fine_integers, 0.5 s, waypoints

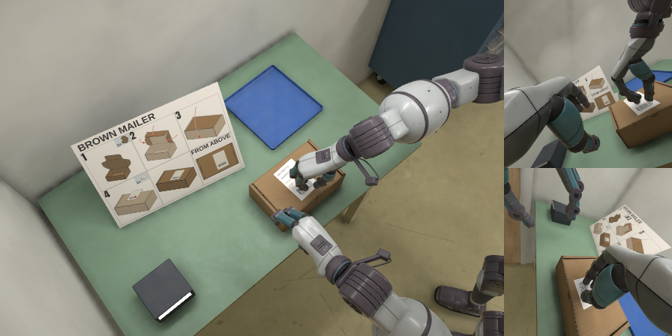R 794 -48 126, 1 0 -100, 97 25 1, 12, tips 21 42 153, 30 74 154, 6 75 154. L 812 123 194, 43 -26 -87, -74 46 -50, 70, tips 21 -13 153, 30 -103 154, 6 -103 154. Base. Camera 817 481 1245, 12 -43 -90, -97 -26 -1
79380,-4815,12634,19161,24827,96,1192,2115,4191,15335,2964,7392,15410,579,7455,15419,81240,12342,19449,-13663,24581,-6588,6952,2120,-1307,15298,2983,-10283,15427,554,-10314,15443,0,0,0

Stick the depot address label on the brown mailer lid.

74580,-10758,17380,19257,24694,38,4777,2105,2295,15338,2968,9353,15461,577,9347,15470,81218,12324,19383,-13733,24671,-6444,6986,2128,-1347,15296,2979,-10282,15427,558,-10307,15445,-39,-50,-1
